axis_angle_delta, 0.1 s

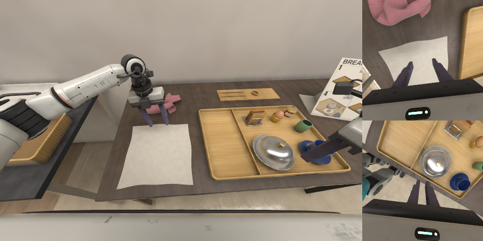R 289 -391 1009, 0 0 -100, 44 -90 0, 18. L 483 104 917, -11 -17 -98, 1 -98 17, 66. Base. Head 0 52. Camera 145 0 1360, 62 0 -78, 0 -100 0

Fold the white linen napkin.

right position: 0.0 0.0 0.0; rotation: 0.92 -0.35 -0.19 0.1
left position: 1.4 0.1 0.4; rotation: 0.86 -0.47 0.19 5.2
base: 0.0 0.0 0.0
head: 0.2 -0.1
